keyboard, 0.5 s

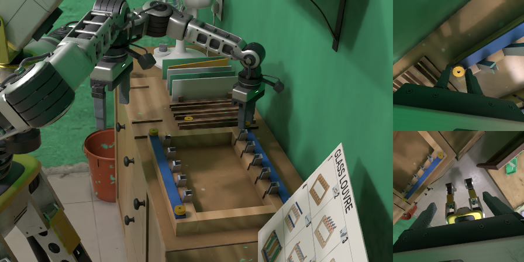R -143 615 1142, 0 100 0, -29 0 -96, 110. L 186 872 1581, 0 100 0, -55 -1 -83, 34. Base. Camera 941, 2 50 87, 100 -5 0

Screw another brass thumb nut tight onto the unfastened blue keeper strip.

L> e57 x34
